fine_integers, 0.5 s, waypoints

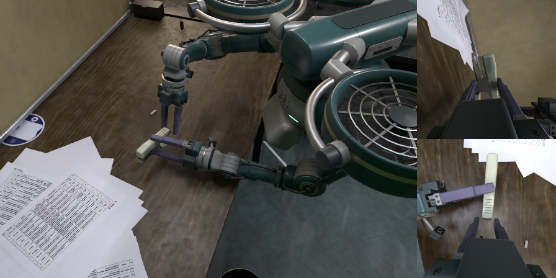R 377 -231 85, 21 12 -97, 50 -87 0, 34. L 440 -189 76, 74 -68 4, -11 -6 99, 46. Camera 576 462 834, -28 -60 -75, -90 43 0
37736,-23071,8476,-29560,-7917,-3641,3357,44020,-18924,7639,14820,5454,7503,4596

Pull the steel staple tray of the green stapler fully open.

37908,-23070,7996,-29569,-7905,-3675,0,44022,-18925,7681,14808,5448,7502,3654
